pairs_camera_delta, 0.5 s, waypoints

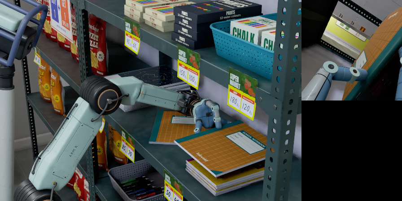R 210 63 1490, 33 21 -92, 8 97 25, 111, tips 0 21 120, 71 46 145, -72 46 145. Camera 763, -2 -92 -39

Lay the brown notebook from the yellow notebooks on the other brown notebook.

position x=-84 y=-39 z=+79 rotation rx=+0.8 ry=-32.8 rz=-10.6 grip=-3 thumb thumb_x=+0 thumb_y=+6 thumb_z=-7 index index_x=-2 index_y=-8 index_z=+2 middle middle_x=+1 middle_y=-7 middle_z=+2
